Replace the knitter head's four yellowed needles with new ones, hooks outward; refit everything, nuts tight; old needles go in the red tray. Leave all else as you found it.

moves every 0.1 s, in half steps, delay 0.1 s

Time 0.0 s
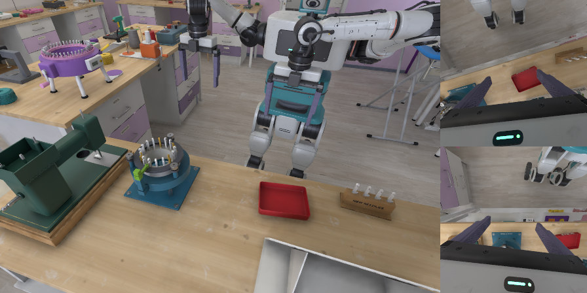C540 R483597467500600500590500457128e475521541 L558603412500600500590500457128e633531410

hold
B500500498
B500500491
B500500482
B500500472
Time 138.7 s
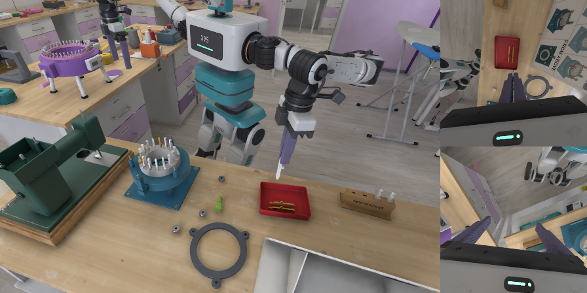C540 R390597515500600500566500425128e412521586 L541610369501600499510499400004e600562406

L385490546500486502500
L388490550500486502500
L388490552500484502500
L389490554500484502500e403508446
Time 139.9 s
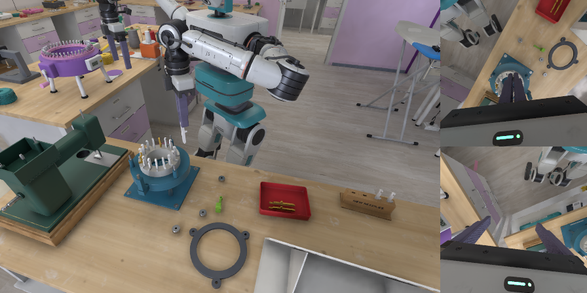C540 R390597515500600500566500425128e413521586 L471604404501600500543500410004e540557384

L480562510
L498552500
L502534498
L500516500
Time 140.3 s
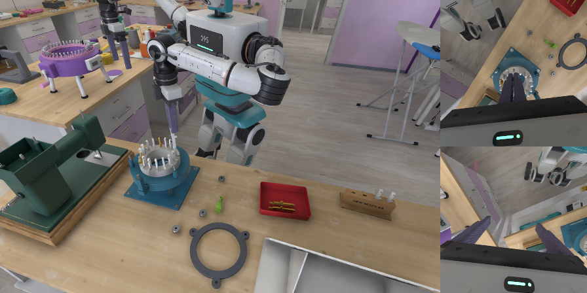C540 R390597515500600500566500425128e413521586 L463616408500600500547500412004e533563384

hold
hold
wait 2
L500506500
L500514498
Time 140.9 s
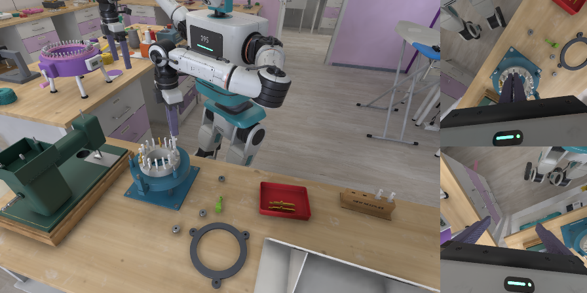C540 R390597515500600500566500425128e413521586 L463618408500600500547500412004e533563384

L500518498
L500514500
L500508502
hold
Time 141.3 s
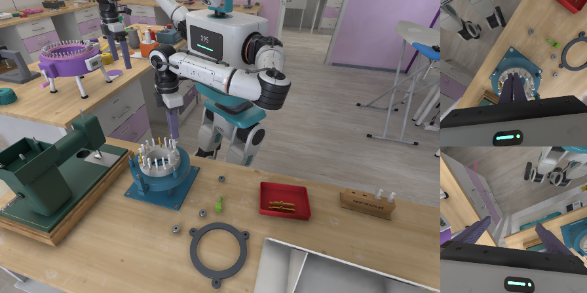C540 R390597515500600500566500425128e413521586 L463621408500600500547500412004e534564384

hold
hold
L500510498
L500520498
L500532500
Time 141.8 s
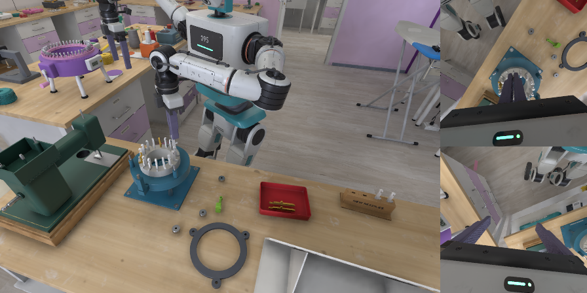C540 R390597515500600500566500425128e413521586 L463622408500600500547500412004e534566384

L500540500
L500536500
L500524500500500500510
L500512500500500500508
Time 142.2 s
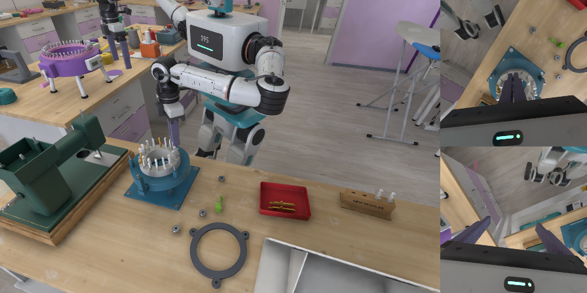C540 R390597515500600500566500425128e413521586 L463630408500600500547500412004e534569384

hold
hold
hold
hold
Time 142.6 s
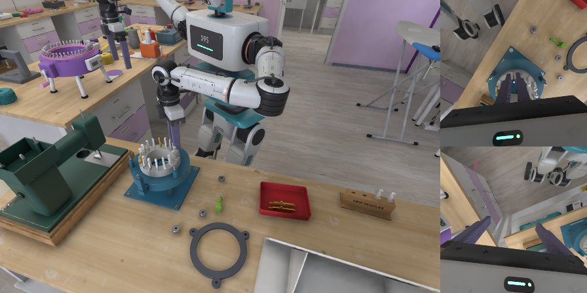C540 R390597515500600500566500425128e413521586 L463631408500600500547500412012e534569384

hold
hold
L500490500
L500476500500498500500e500480498
L495460503500486500500e492474500
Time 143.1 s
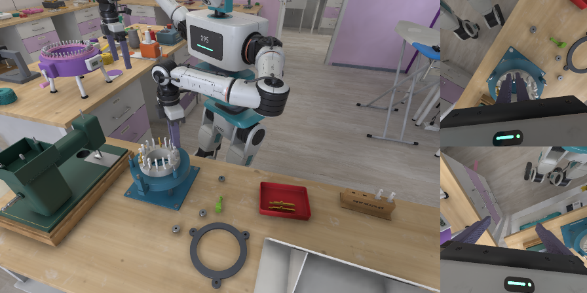C540 R390597515500600500566500425128e413522586 L463629408500600500547500412012e534567384

L485452507500470500503
L470468514500442500500
L462490522500418500500
L456498523500406500500
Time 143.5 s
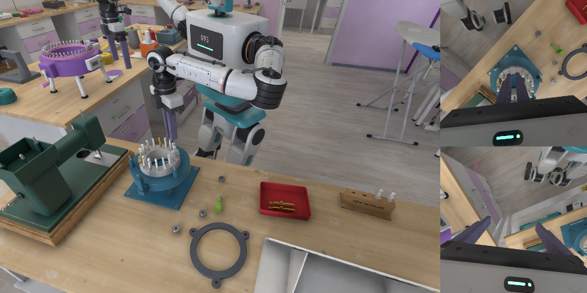C540 R390597515500600500566500425128e413521586 L459621410500600500574500433012e527564385

L454500524500404500503
L458510523500408500495e458498513
Re500502500 L463520520500420500500e466500511
L478530511500452502500
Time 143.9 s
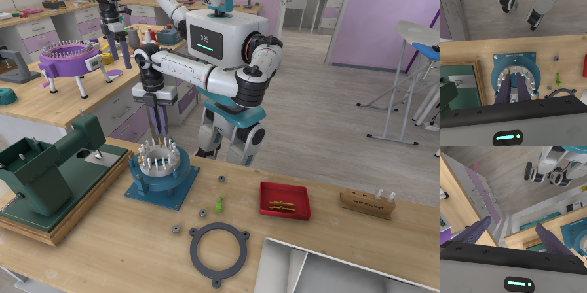C540 R390597515500600500566500425128e412521586 L449623415501600500600499496015e517564388

L493534504
L500530500
L502524500500500500490
L500512500
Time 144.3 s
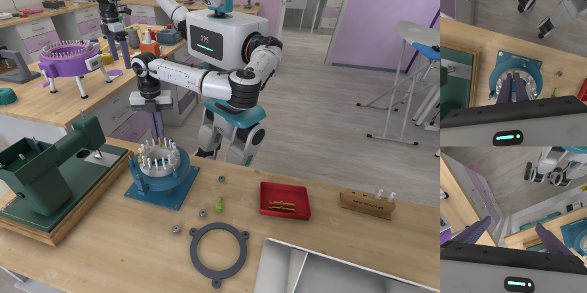C540 R390597515500600500566500425128e413521586 L447629416500600500599500510004e517567388

hold
hold
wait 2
L500498502
L500482502
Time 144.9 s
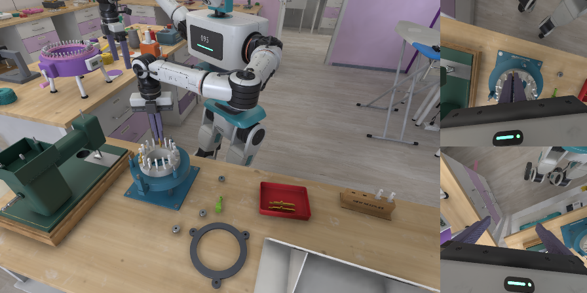C540 R390597515500600500566500425128e413521586 L447629416500600500599500511004e517567388

L500452500
L502424500
L508402498500498500500
L521394492500492500500e516442499
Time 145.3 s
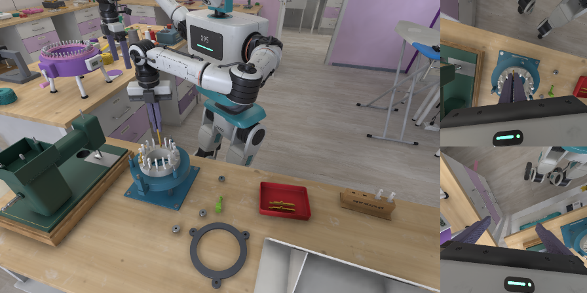C540 R390597515500600500566500425128e413521586 L448614416500600500599500511004e517560389

L556416476500478500500e557438488
L593448465500464498500e590456481
L612474457502458498500
L617490455502456498500
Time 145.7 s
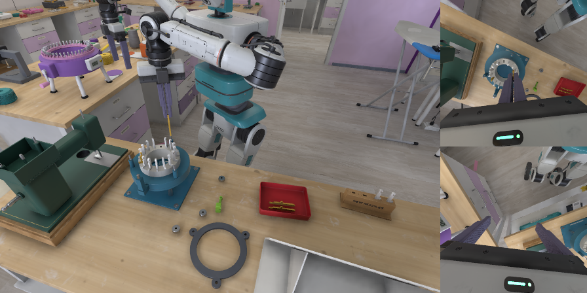C540 R390597515500600500566500425128e413522586 L466600409499600500594501534004e535551385

L617502455500456498500
L617512455500456498500
L618522457502456498500
L616532458502458498500
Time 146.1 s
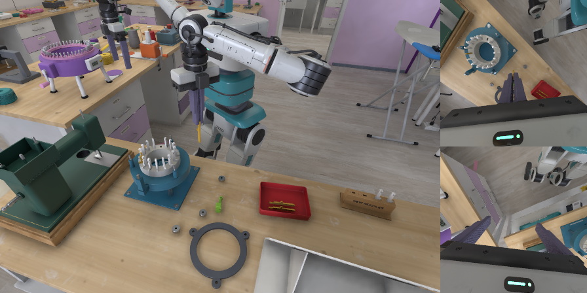C540 R390597515500600500566500425128e413522586 L488602401499600500580501560004e555555385

L612542460500460498500
L611550463500460498500
L609554463500460498500
L607558464500460498500
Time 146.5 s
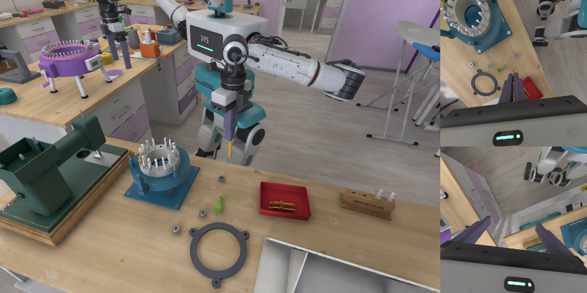C540 R390597515500600500566500425128e413522586 L516613391500600500554500584004e589564396

L603560466500462498500
L603562466500464498500
L601564467500464500500
L594566470498466500500
